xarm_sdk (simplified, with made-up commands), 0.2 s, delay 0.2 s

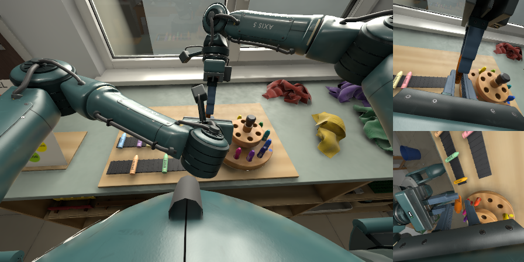R 431 -59 191, -50 9 -86, 85 -14 -50, 29. L 409 -51 169, 85 -13 -51, -16 -99 -1, 14. Base. Head -3 49. Camera 107 -4 466, 66 -3 -75, -5 -100 0
right.set_servo_cartesian([430.9, -59.0, 191.3, -149.7, -0.6, 80.6])
right.set_gripper_position(228)
left.set_servo_cartesian([408.9, -50.6, 168.5, -179.2, -59.7, -9.9])
left.set_gripper_position(112)
base.move(0.0, 0.0, 0.0)
head.move(-2.9, 48.7)

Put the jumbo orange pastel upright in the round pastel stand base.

right.set_servo_cartesian([431.7, -56.6, 191.2, -149.8, -0.6, 80.7])
left.set_servo_cartesian([408.7, -54.2, 168.5, -179.2, -59.6, -9.9])
left.set_gripper_position(69)
base.move(0.0, 0.1, 0.0)
